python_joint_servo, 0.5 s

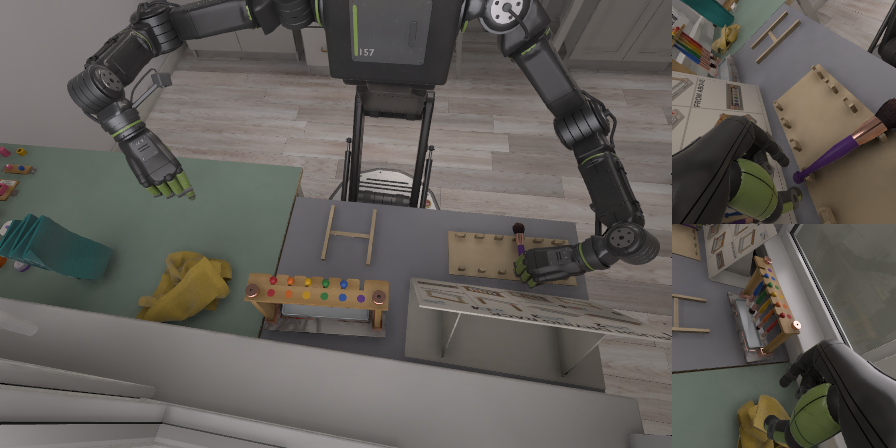R joints 71 74 -57 93 107 -74 -36, 474 -369 293, 0 0 -100, 62 78 1, 22, tips 15 21 124, 15 72 125, 7 44 74, -10 40 66, -21 39 60. L joints 24 46 -10 70 83 -92 -93, 442 390 47, 5 0 -100, -6 100 0, 14, tips 15 -26 124, 15 -67 125, 6 -44 74, -10 -40 66, -22 -39 60. Torso joints 431. Base. Camera 819 71 871, -46 -17 -87, -20 98 -8
right.servo_j([1.243, 1.300, -1.002, 1.616, 1.865, -1.286, -0.622])
right.gripper.move(0.022)
right.move_thumb(0.015, 0.021, 0.124)
right.move_index(0.015, 0.072, 0.125)
right.move_middle(0.007, 0.044, 0.074)
right.move_ring(-0.010, 0.040, 0.066)
right.move_little(-0.021, 0.039, 0.060)
left.servo_j([0.425, 0.798, -0.183, 1.219, 1.450, -1.610, -1.624])
left.gripper.move(0.014)
left.move_thumb(0.015, -0.026, 0.124)
left.move_index(0.015, -0.067, 0.125)
left.move_middle(0.006, -0.044, 0.074)
left.move_ring(-0.010, -0.040, 0.066)
left.move_little(-0.022, -0.039, 0.060)
torso.move(0.431)
base.move(0.000, 0.000, 0.000)

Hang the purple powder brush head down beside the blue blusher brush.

right.move_index(0.015, 0.073, 0.125)
right.move_middle(0.006, 0.044, 0.074)
right.move_little(-0.022, 0.039, 0.060)
left.servo_j([0.419, 0.777, -0.194, 1.179, 1.435, -1.582, -1.662])
left.gripper.move(0.015)
left.move_index(0.014, -0.068, 0.125)
left.move_middle(0.006, -0.043, 0.074)
left.move_ring(-0.010, -0.040, 0.065)
left.move_little(-0.021, -0.039, 0.060)
